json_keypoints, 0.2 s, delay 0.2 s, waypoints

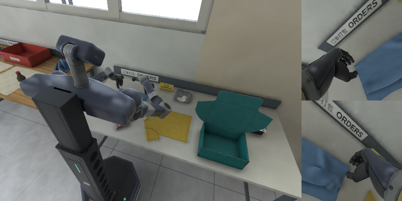R 621 -110 55, 0 -1 -100, 100 0 0, 30, tips 15 25 124, 21 70 125, 4 69 126, -12 70 122, -28 72 109. L 611 161 52, -1 0 -100, -100 0 1, 30, tips 15 -24 124, 21 -69 125, 4 -70 126, -13 -70 122, -27 -72 110. Base. Camera -417 -473 923, 72 22 -66, 33 -94 4
{"right": {"points": [620.2, -109.2, 175.4, 595.6, -110.0, 55.3, 645.4, -109.8, 55.5], "thumb": [15.2, 24.5, 124.4], "index": [21.0, 69.5, 124.9], "middle": [3.9, 69.2, 125.8], "ring": [-12.3, 69.7, 121.8], "little": [-28.0, 72.4, 109.2]}, "left": {"points": [611.4, 161.0, 172.1, 585.8, 160.8, 52.2, 635.7, 160.5, 51.9], "thumb": [15.1, -24.5, 124.1], "index": [20.8, -69.1, 125.4], "middle": [3.6, -69.7, 125.6], "ring": [-12.7, -69.6, 121.6], "little": [-27.5, -72.4, 109.6]}, "base": [0.0, 0.0, 0.000]}

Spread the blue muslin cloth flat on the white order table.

{"right": {"points": [626.2, -105.8, 147.0, 602.0, -106.4, 26.8, 652.0, -106.3, 27.2], "thumb": [15.5, 24.1, 124.6], "index": [20.9, 69.6, 124.9], "middle": [3.9, 68.2, 124.9], "little": [-28.0, 72.4, 109.7]}, "left": {"points": [618.2, 156.8, 143.5, 592.6, 156.6, 23.5, 643.2, 156.4, 23.4], "thumb": [15.2, -23.8, 124.2], "index": [20.8, -69.7, 125.1], "little": [-27.4, -72.2, 109.6]}, "base": [0.7, -0.2, 0.000]}
